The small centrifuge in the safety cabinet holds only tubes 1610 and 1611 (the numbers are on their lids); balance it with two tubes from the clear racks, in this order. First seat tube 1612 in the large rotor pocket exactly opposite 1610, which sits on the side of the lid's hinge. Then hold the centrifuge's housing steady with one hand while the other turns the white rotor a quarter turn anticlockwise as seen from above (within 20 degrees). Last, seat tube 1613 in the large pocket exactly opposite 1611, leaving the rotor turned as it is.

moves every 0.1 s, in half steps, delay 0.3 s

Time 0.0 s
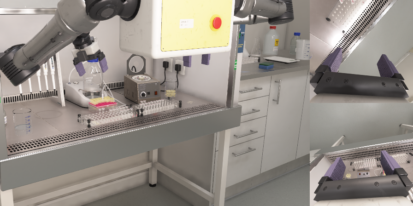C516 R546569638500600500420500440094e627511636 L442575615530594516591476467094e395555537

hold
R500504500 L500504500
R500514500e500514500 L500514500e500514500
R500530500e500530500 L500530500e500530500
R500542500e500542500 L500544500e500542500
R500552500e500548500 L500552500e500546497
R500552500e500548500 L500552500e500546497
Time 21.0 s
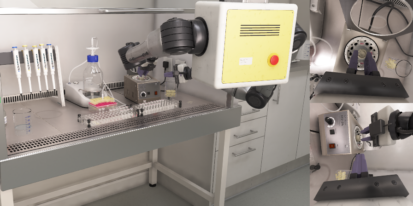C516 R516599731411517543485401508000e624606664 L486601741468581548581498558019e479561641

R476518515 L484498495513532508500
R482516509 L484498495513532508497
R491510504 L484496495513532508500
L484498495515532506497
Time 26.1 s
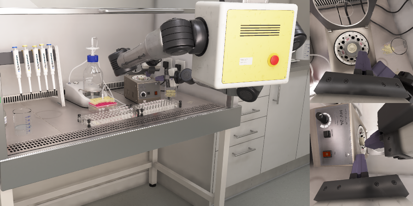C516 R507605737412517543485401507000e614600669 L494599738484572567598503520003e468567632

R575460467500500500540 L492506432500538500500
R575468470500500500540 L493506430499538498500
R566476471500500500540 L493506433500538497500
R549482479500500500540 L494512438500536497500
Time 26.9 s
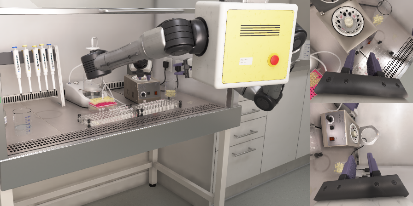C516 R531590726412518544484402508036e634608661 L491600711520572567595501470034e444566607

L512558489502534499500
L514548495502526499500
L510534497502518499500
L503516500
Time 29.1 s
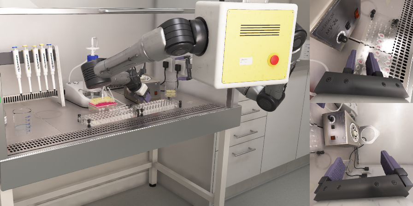C516 R533589726412518544484402508094e636608660 L493626703546571553576500435029e446574603

L500500500500500500497
hold
L500500500500500500497
hold
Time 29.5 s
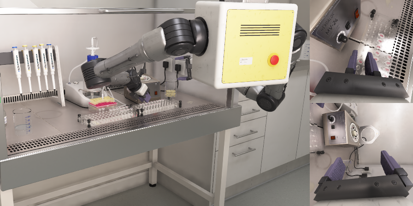C516 R533589726412518544484402508094e636608660 L493626703546571553576500435023e446574603

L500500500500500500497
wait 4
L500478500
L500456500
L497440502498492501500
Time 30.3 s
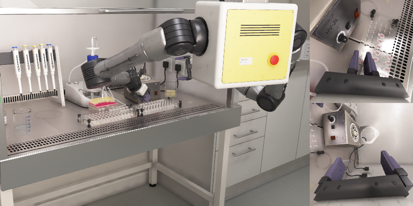C516 R533589726412518544484402508094e636608660 L493626703546571553576500435017e446574603

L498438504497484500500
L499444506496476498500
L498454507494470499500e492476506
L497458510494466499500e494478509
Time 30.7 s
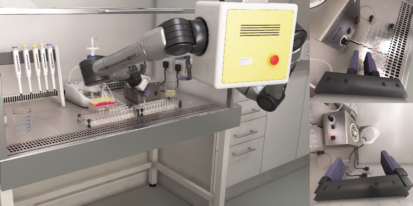C516 R533589726412518544484402508094e636608660 L493618703544571554577500437018e444570603

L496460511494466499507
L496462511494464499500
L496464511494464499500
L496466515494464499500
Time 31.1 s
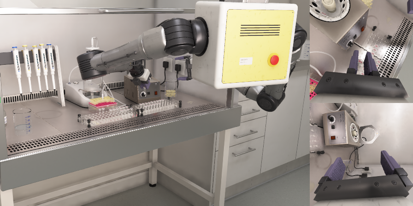C516 R533590726412518544484402508094e636608660 L493608704533573560589497454018e442565604

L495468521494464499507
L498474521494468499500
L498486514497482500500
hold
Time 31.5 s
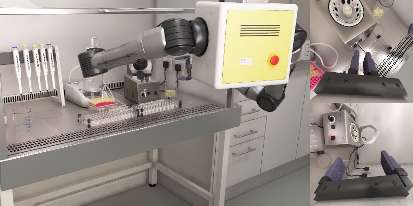C516 R533589726412518544484402508094e636608660 L491600707518575563598495478015e443564607

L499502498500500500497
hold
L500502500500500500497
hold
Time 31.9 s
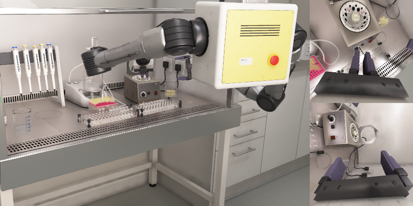C516 R533589726412518544484402508094e636608660 L491596710509577563600494493013e445563611

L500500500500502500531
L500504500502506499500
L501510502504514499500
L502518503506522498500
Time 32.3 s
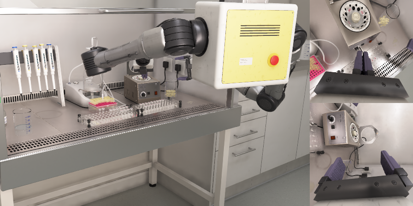C516 R533589726412518544484402508094e636608660 L491597710509577563600494493003e445563610

L502522503506530498500
L502526503507534500500
L502526503507536500500
L502526503508534497500
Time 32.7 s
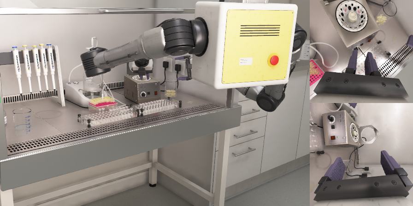C516 R533589726412518544484402508094e636608660 L491599710515575564598494483027e444564609

L501526502508534497500
L501526502509534498500
L503526500509536498500
L503526500507536500500
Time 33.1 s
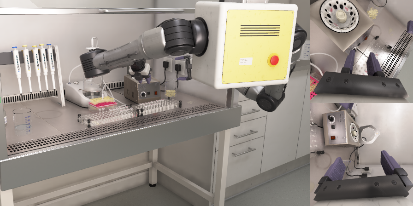C516 R533589726412518544484402508094e636608660 L492604711532572562591494459034e444565608

L502526503507534500500
L502524503509532498500
L501522502509530498500
L502518499506524498500
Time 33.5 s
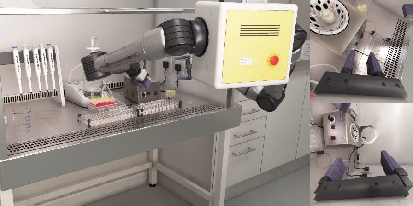C516 R533590726412518544484402508094e636608660 L492610711548568556578496437034e445568608

L502512499504516499500
L502506499503510500500
hold
hold
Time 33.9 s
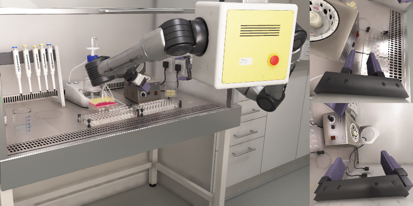C516 R533590726412518544484402508094e636608660 L493614711560564548563499423034e449573610

hold
L498500501500500500497
hold
hold
hold
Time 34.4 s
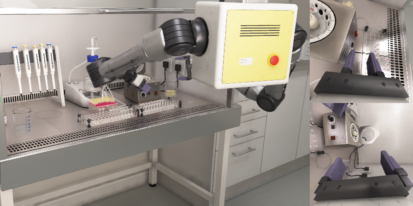C516 R533589726412518544484402508094e636608660 L493615711562564546560500420034e450574610

hold
L500500500500498500497
hold
L500500500500500500497
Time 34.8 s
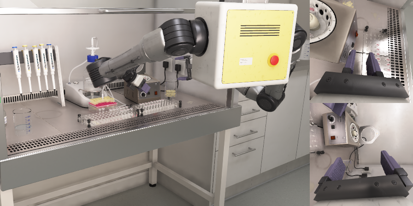C516 R533589726412518544484402508094e636608660 L493615711562564546560500420031e450574610

hold
L500500500500500500497
hold
L500500500500500500497
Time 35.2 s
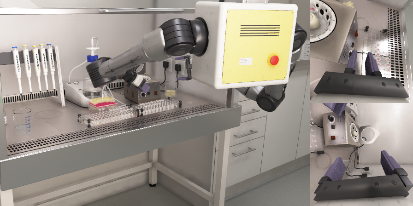C516 R533590726412518544484402508094e636608660 L493615711561564546560500420025e450574610

hold
L500500500500500500497
hold
L500500500500500500497
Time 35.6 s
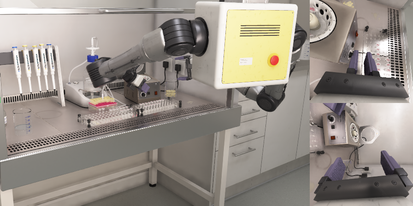C516 R533589726412518544484402508094e636608660 L493615711561564546560500420019e450574610

hold
L500500500500500500497
hold
L500500500500500500497
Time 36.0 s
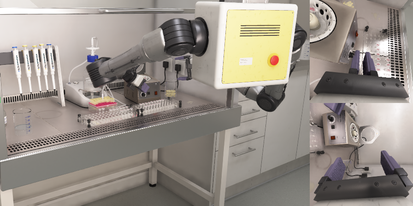C516 R533589726412518544484402508094e636608660 L493615711561564546560500420013e450574610

hold
L500500500500500500497
L501504502502502499500
L504512502506504498500
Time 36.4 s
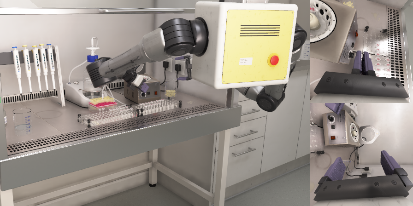C516 R533589726412518544484402508094e636608660 L493615711561564546560500420003e450574610

L505522504509508496500
L506530505512510493500
L506534505512508493500
L504534502508504497500
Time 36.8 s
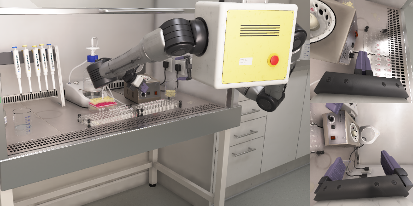C516 R533589726412518544484402508094e636608660 L493616712563563547559501419000e451575610

L501532502504502499500
L500530500
L500528500
L500524500
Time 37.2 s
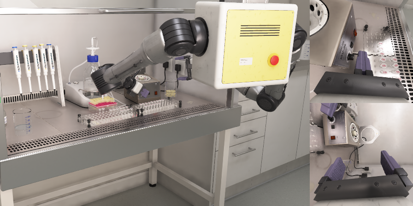C516 R533590726412518544484402508094e636608660 L494623712567557547555505416000e455581611

L500520500
hold
hold
hold
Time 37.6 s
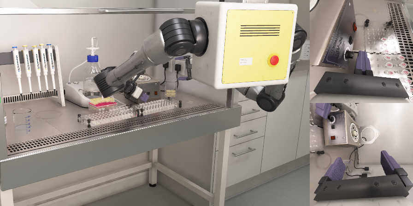C516 R533590726412518544484402508094e636608660 L494628712568556548554506416000e458584611

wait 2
L501502502
L501504502500502500500
hold
L500502500
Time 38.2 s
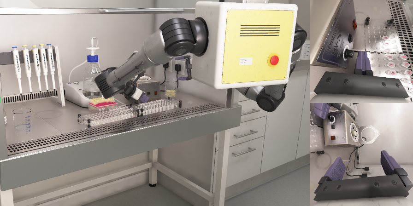C516 R533590726412518544484402508094e636608660 L494630712568556548554506416000e458584611

hold
L500502500
L496502498499498498500
L492502496497496500500
L486502495497496500500
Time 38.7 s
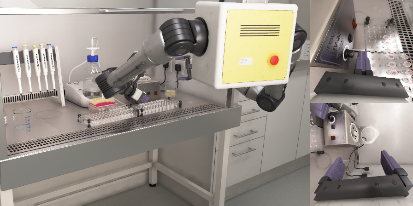C516 R533589726412518544484402508094e636608660 L494631713568556547554506416000e459585612

L484502495497496500500
L480502493496494501500
L480504493495494504500
L479502495494494505500
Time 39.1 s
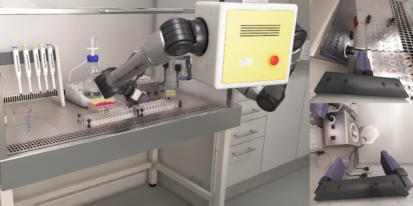C516 R533589726412518544484402508094e636608660 L492631712567556548556504417000e458584611

L479502495492494503500
L480502497492494503500
L482504496492494506500
L485502496493496508500
